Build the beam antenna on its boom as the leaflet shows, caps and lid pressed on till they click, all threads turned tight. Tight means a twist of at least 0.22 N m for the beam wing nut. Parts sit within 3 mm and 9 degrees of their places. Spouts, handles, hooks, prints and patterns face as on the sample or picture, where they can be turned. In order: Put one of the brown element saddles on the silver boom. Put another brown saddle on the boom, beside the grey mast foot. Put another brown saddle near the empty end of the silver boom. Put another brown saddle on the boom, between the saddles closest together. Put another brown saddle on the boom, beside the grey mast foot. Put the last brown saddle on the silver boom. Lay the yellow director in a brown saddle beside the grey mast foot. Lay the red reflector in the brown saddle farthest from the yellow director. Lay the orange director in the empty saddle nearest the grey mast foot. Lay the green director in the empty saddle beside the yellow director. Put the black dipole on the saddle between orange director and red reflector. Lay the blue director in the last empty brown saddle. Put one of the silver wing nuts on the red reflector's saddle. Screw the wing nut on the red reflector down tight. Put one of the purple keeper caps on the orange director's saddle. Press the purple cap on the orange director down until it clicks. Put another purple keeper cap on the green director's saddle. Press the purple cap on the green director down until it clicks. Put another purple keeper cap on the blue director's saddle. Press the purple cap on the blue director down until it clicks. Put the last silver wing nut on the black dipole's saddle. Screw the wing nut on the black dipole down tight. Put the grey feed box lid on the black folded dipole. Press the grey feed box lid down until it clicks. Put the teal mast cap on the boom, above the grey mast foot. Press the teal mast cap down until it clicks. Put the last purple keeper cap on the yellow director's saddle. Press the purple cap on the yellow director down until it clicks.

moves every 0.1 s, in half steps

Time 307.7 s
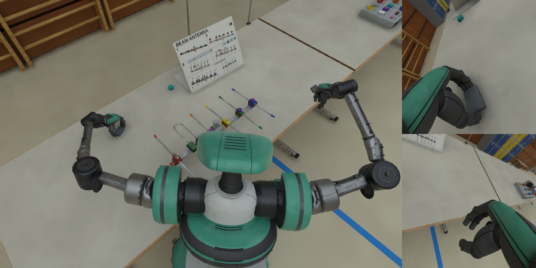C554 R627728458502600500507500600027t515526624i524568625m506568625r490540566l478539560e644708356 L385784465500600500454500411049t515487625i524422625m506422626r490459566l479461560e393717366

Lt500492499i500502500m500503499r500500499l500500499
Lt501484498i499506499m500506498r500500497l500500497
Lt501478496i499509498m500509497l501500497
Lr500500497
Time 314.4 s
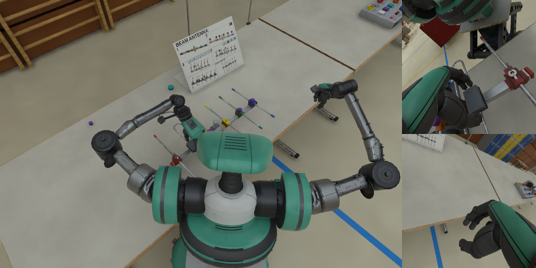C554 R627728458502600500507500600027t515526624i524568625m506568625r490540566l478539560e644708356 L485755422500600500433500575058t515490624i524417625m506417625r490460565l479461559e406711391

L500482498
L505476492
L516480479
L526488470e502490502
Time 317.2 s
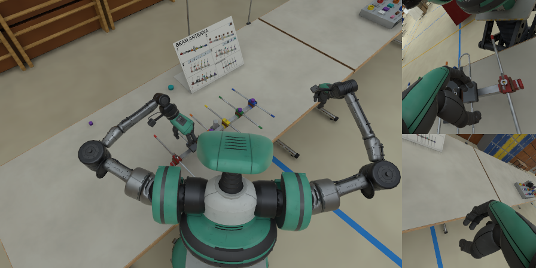C554 R627728458502600500507500600027t515526624i524568625m506568625r490540566l478539560e644707356 L472748424496600502411496545048t515485625i524422625m506422625r490460566l479461559e398709379

L401514542498444500500t500498500i500501500m500501500r500500501
L401512544498442500500
L401512544498444500500i500498500m500498500r500500501
L399512544500444500500t500501500i500499500m500499500
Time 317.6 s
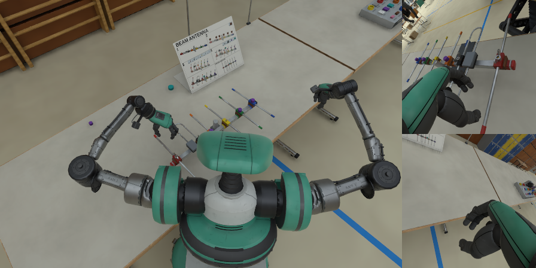C554 R627728458502600500507500600027t515526624i524568625m506568625r490540566l478539560e644707356 L451751433497600499400497505046t515483625i524423625m506423625r490460566l479461559e392712365

L399512542500444500500
L401512542500444500500
L401512544500444502500
L401510544500442502500
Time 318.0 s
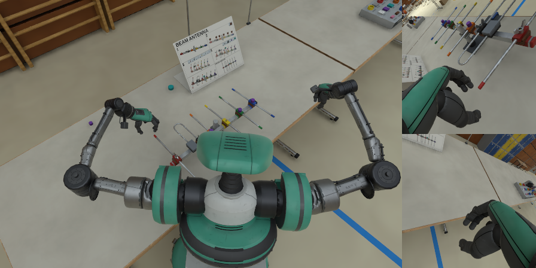C554 R627728458502600500507500600027t515526624i524568625m506568625r490540566l478539560e644707356 L429753442498600497407497463046t515484625i524423625m506423625r490460566l479461559e390713357

L401512542500442500500
L399512542500444500500
L399512542500444500500
L401510544502444500500
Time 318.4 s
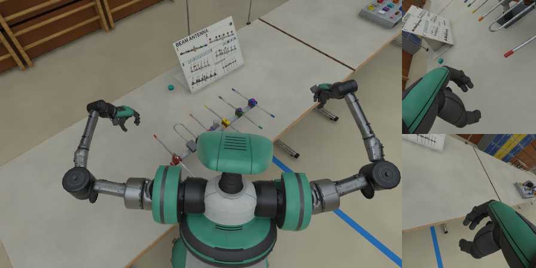C554 R627728458502600500507500600027t515526624i524568625m506568625r490540566l478539560e644707356 L407756451501600496431498428046t515484625i524423625m506423625r490460566l479461559e390713354

L401510544502444502500
L401512544500444502500
L401512544500442502500
L403512544502442502500
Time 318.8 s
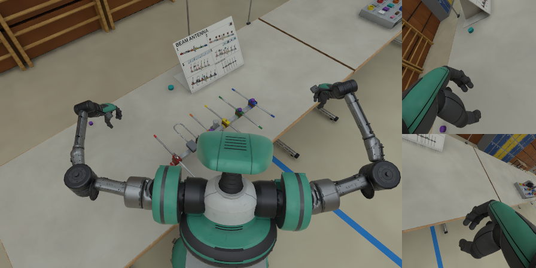C554 R627728458502600500507500600027t515526624i524568625m506568625r490540566l478539560e644707356 L386758460502600497467497406046t515484625i524423625m506423625r490460566l479461559e390714357

L407514547502444502500
L414520553502444502500
L428526556502448502500e512496555
L448530554500456502500
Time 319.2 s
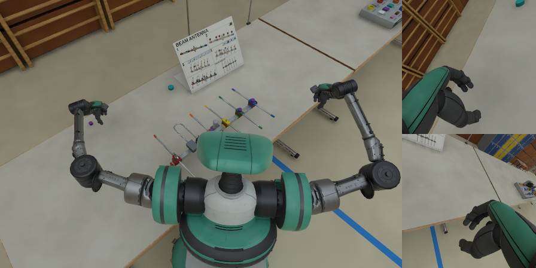C554 R627728458502600500507500600027t515526624i524568625m506568625r490540566l478539560e644707356 L368763471503600498506498400046t515484625i524423625m506423625r490460566l479461559e393714366

L465520545502468504500
L482516529502480504500
L493508517500490502500
L498504506500496502500
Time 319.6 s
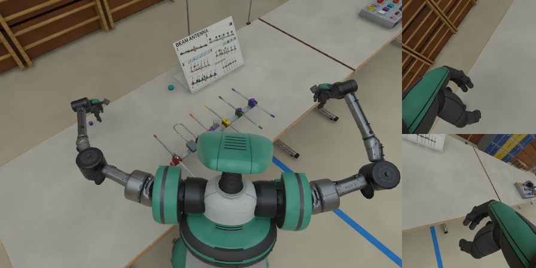C554 R627728458502600500507500600027t515526624i524568625m506568625r490540566l478539560e644708356 L364766476502600499520498402046t515484625i524423625m506423625r490460566l479461559e396714374

hold
hold
hold
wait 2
B504497496
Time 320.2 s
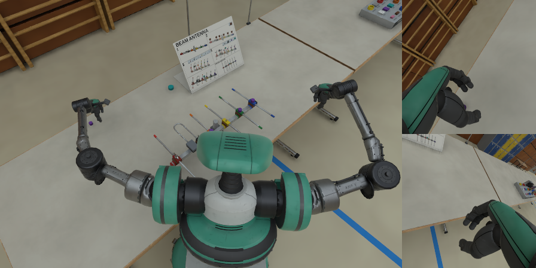C554 R627728458502600500507500600027t515526624i524568625m506568625r490540566l478539560e644708356 L364766477501600499520499402046t515484625i524423625m506423625r490460566l479461559e395714374

B510492490
B517486484
B523481478
B529477473
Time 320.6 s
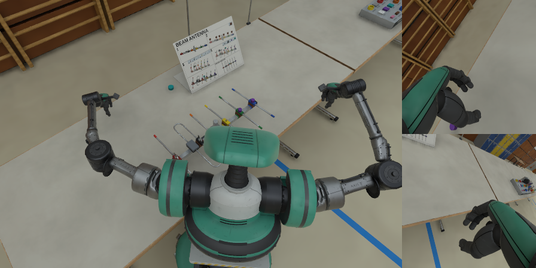C554 R638728459502600500511499599027t515526624i524568625m506568625r490540566l478539560e651708356 L377766489501600499516499401046t515484625i524423625m506423625r490460566l479461559e404714385

B532475469
B534473467
B535471466
B536471466
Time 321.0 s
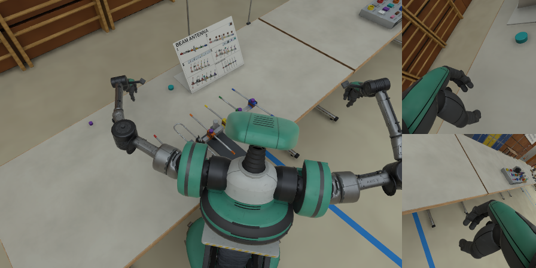C554 R664728461502600500521500598027t515526624i524568625m506568625r490540566l478539560e667708357 L407767516501600499506499400046t515484625i524423625m506423625r490460566l479461559e423714409

B534472467
B531475469
B527478474
B522483479
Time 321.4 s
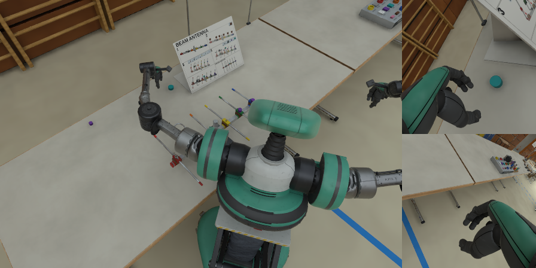C554 R689728459501600500530500595027t515526624i524568625m506568625r490540566l478539560e682708355 L438766538501600499497499400046t515484625i524423625m506423625r490460566l479461559e444714430

B516487485
B509493491
hold
hold
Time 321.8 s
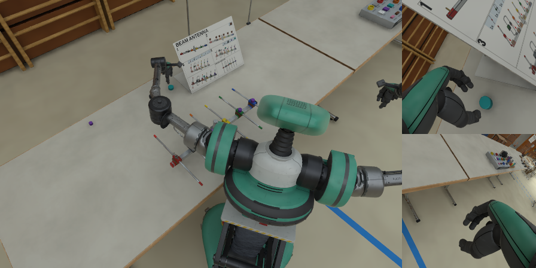C554 R697728458501600500533500595027t515526624i524568625m506568625r490540566l478539560e686708355 L448766544501600499494499400046t515484625i524423625m506423625r490460566l479461559e451714437

hold
hold
hold
hold
